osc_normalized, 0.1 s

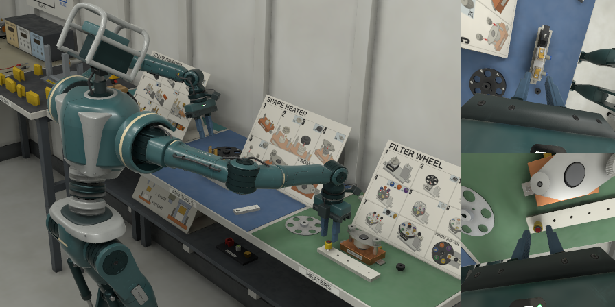R 439 -599 63, -1 0 -100, 1 -100 0, 31. L 483 58 163, 2 -34 -94, -100 -1 -1, 30. Base. Camera -1005 -1844 1193, 59 69 -42, 77 -64 1

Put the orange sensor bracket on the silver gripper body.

[-0.002, -0.001, -0.035, 0.000, 0.000, 0.000, 0.43, 0.000, 0.000, 0.000, 0.000, 0.000, 0.000, 0.46, 0.000, 0.000, 0.000]
